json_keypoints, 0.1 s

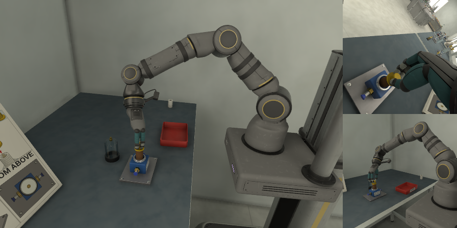R 489 125 959, 1 0 -100, -27 96 -1, 11, tips 14 27 104, 18 50 105, 3 50 104. Base. Camera 362 700 1371, 5 -89 -46, -100 -8 5
{"arm": {"points": [488.0, 125.5, 1078.6, 493.5, 110.3, 958.7, 485.2, 139.7, 958.5], "thumb": [14.1, 26.9, 104.1], "index": [18.1, 50.4, 104.9], "middle": [3.5, 49.7, 104.1]}, "base": [0.0, 0.0, 0.000]}

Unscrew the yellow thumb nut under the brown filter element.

{"arm": {"points": [490.0, 124.6, 1079.2, 497.3, 117.8, 959.2, 482.8, 131.7, 959.2], "thumb": [14.1, 34.3, 102.1], "index": [18.1, 45.9, 103.4], "middle": [3.0, 48.7, 103.5]}, "base": [0.1, 0.1, 0.000]}
